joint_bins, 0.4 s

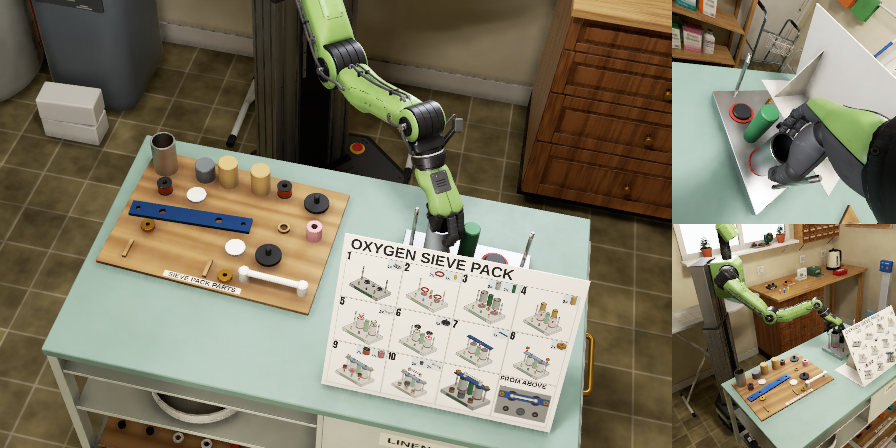R joints 43 7 67 -74 8, 702 -237 113, 0 -1 -100, 98 -19 0, 57, tips 15 11 125, 24 83 125, 6 82 126, -10 40 63. Torso joints 757. Base. Camera 1471 -1108 1500, -50 39 -78, 58 81 4

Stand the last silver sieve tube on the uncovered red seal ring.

136 129 140 107 127 152 128 128 128 128 128 128 128 128 128 128 128 129 128 128 128 128
